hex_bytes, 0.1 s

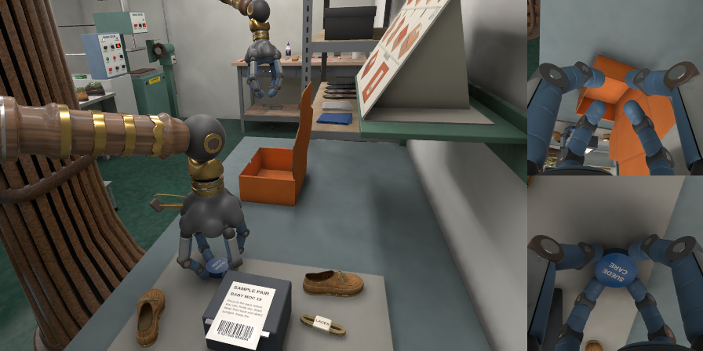R -114 469 541, 0 100 0, 76 0 65, 48, tips 0 -33 179, 34 0 179, 0 35 179, -33 0 179. L 1 251 1210, 6 95 -30, 57 21 79, 40, tips 0 30 179, 30 0 179, 0 -30 179, -30 0 179. Base. Camera 500, -2 44 90, 100 4 0

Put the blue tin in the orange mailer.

8008047FB800800800D768008127F97EC8007F78007E87F38118007F9800800800800800800CB5800800800800800800800800800800800800800800800
